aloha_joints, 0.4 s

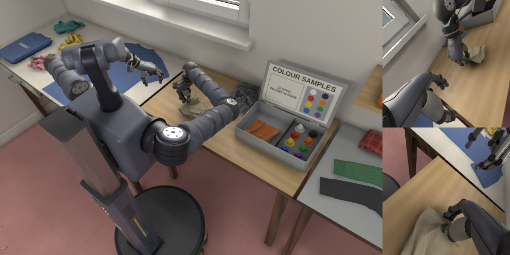R joints 71 5 -79 78 75 -77 -17, 491 87 34, -1 -33 -94, 4 94 -33, 0, tips 16 42 122, 23 56 125, 6 56 124, -11 43 56, -22 42 51. L joints 96 82 -102 125 84 -48 7, 449 279 121, 0 -1 -100, -80 60 0, 60, tips 15 -9 125, 23 -84 125, 6 -84 125, -10 -40 66, -22 -39 60. Torso joints 600. Base. Camera -259 -649 1006, 47 47 -75, 61 -79 -11
[1.680, 1.435, -1.773, 2.177, 1.458, -0.839, 0.130, 0.62, 0.015, -0.009, 0.125, 0.023, -0.084, 0.125, 0.006, -0.084, 0.125, -0.010, -0.040, 0.066, -0.022, -0.039, 0.060, 1.236, 0.088, -1.383, 1.366, 1.300, -1.351, -0.299, 0.00, 0.016, 0.042, 0.122, 0.023, 0.056, 0.125, 0.006, 0.056, 0.124, -0.011, 0.043, 0.056, -0.022, 0.042, 0.051, 0.600, 0.000, 0.000, 0.000]

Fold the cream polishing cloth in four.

[1.680, 1.435, -1.773, 2.177, 1.459, -0.839, 0.130, 0.63, 0.015, -0.010, 0.125, 0.023, -0.084, 0.125, 0.006, -0.084, 0.125, -0.010, -0.040, 0.066, -0.021, -0.039, 0.059, 1.179, 0.136, -1.336, 1.411, 1.303, -1.249, -0.332, 0.33, 0.015, 0.024, 0.125, 0.024, 0.069, 0.126, 0.006, 0.069, 0.125, -0.010, 0.040, 0.066, -0.021, 0.040, 0.056, 0.600, 0.000, 0.000, -0.001]
